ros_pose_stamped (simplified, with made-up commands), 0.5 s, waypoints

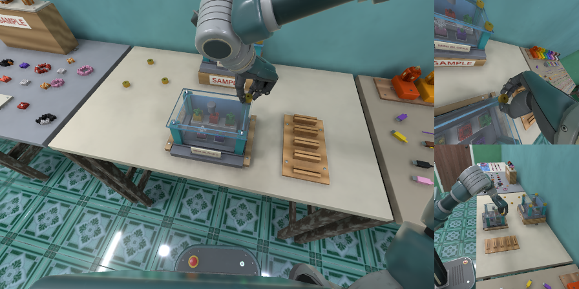R 495 -68 122, 0 1 -100, 56 -83 -1, 17, tips 15 29 125, 25 60 126, 7 61 125, -10 43 56, -22 42 51. Base. Head 2 57. Camera 123 1 454, 55 2 -84, 4 -100 0
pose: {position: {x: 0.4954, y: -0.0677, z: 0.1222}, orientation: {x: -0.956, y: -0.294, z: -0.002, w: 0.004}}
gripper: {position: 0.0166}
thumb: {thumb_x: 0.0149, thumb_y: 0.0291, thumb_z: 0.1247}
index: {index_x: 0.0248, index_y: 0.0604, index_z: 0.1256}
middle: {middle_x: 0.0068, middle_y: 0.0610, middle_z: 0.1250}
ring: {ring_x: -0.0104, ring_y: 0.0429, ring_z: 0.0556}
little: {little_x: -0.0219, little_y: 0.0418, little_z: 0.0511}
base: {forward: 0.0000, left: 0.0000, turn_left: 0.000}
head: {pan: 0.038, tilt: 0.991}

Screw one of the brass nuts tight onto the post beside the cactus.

pose: {position: {x: 0.4954, y: -0.0677, z: 0.1222}, orientation: {x: -1.000, y: -0.002, z: 0.003, w: 0.004}}
gripper: {position: 0.0022}
thumb: {thumb_x: 0.0182, thumb_y: 0.0472, thumb_z: 0.1196}
index: {index_x: 0.0223, index_y: 0.0498, index_z: 0.1220}
middle: {middle_x: 0.0061, middle_y: 0.0544, middle_z: 0.1221}
ring: {ring_x: -0.0106, ring_y: 0.0431, ring_z: 0.0553}
little: {little_x: -0.0212, little_y: 0.0408, little_z: 0.0519}
base: {forward: 0.0001, left: 0.0001, turn_left: 0.000}
head: {pan: 0.036, tilt: 0.991}
